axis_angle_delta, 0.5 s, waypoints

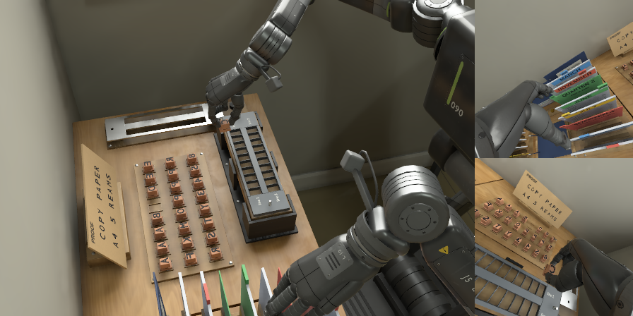R 470 -323 140, 1 0 -100, 99 -15 1, 6, tips 15 32 124, 16 61 125, 7 45 63, -10 43 56, -22 42 50. L 551 229 325, -1 0 -100, -100 0 1, 96, tips 15 12 123, 21 -106 124, 4 -106 125, -13 -107 122, -28 -104 102. Base. Camera 777 508 1015, -25 -61 -75, -93 37 1

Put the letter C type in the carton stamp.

right position: -3.4 -1.1 -3.6; rotation: -0.28 0.78 0.56 0.8; gripper: 0.0; thumb: 0.1 1.4 -0.4; index: 0.2 -1.3 -0.5; middle: 0.0 0.0 0.0; ring: 0.0 0.0 0.0; little: 0.0 0.0 0.0
left position: 0.0 0.0 0.0
